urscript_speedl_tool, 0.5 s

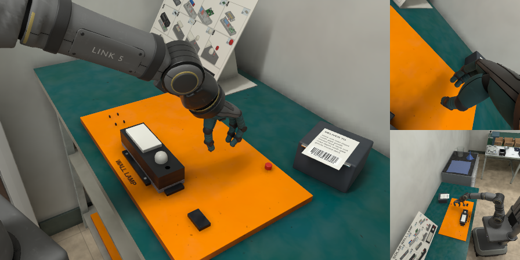R 62 407 532, -1 100 0, 83 1 55, 33, tips 13 17 104, 18 62 105, 3 62 105. Camera 499, 2 58 81, 100 -3 0

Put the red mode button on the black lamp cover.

speedl(in_tool([-0.074, 0.139, 0.048, 0.00, -0.01, 0.02]), a=5)
rq_move(151)
set_thumb([0.000, 0.000, 0.000])
set_index([0.000, 0.000, 0.000])
set_middle([0.000, 0.000, 0.000])
